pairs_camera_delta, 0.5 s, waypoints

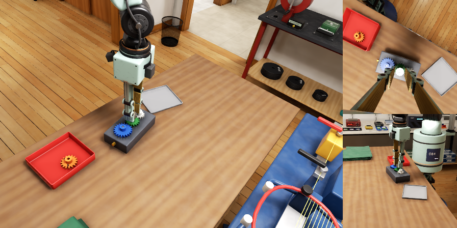R -135 -11 905, -13 72 69, 33 -62 71, 38. Camera 736, 13 -72 -68

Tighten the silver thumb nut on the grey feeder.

position x=+0 y=+0 z=+0 rotation rx=+6.2 ry=-33.6 rz=-32.0
